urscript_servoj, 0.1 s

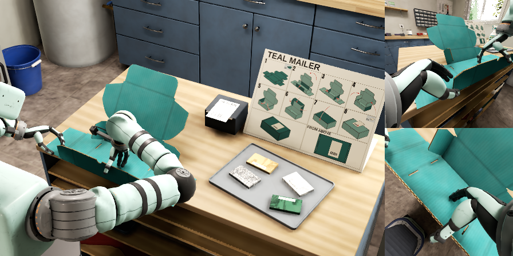R joints 68 38 -59 100 97 -97 98, 456 -28 36, -47 17 -87, 88 15 -45, 81, tips 13 -16 100, 18 89 103, 4 90 102. L joints 83 82 -114 115 62 20 62, 443 191 44, -9 -76 -65, -97 22 -12, 30, tips 13 -18 105, 17 -60 106, 4 -60 105. Torso joints 257. Base. Camera -513 -867 1178, 68 39 -62, 48 -88 -2
servoj([1.1938, 0.6650, -1.0332, 1.7420, 1.7001, -1.6973, 1.7130]) # right
rq_move(0) # right
set_thumb([0.013, -0.016, 0.100]) # right
set_index([0.018, 0.089, 0.103]) # right
set_middle([0.004, 0.090, 0.102]) # right
servoj([1.4479, 1.4351, -1.9918, 2.0024, 1.0903, 0.3548, 1.0779]) # left
rq_move(159) # left
set_thumb([0.013, -0.018, 0.105]) # left
set_index([0.017, -0.060, 0.106]) # left
set_middle([0.004, -0.060, 0.105]) # left
set_torso([0.257])
set_base([0.000, 0.000, 0.0000])

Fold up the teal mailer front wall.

servoj([1.1875, 0.6620, -1.0348, 1.7367, 1.6994, -1.6933, 1.7104]) # right
set_thumb([0.012, -0.012, 0.101]) # right
set_middle([0.003, 0.096, 0.101]) # right
servoj([1.3664, 1.4133, -1.8548, 2.0347, 1.2760, 0.2411, 0.8700]) # left
set_base([0.000, 0.000, -0.0001])
